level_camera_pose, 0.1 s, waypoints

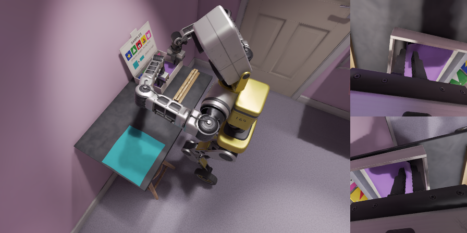R -31 898 927, -7 100 4, 87 8 -49, 14. L -133 898 745, -7 100 4, -87 -8 49, 14. Base. Camera 933, -3 87 49, 100 4 0
R492724482493600504587508451014 L467724436493600504413492549014 B500500500

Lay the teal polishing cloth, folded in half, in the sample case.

R493721481494600503587507451014 L467721436494600504413493549014
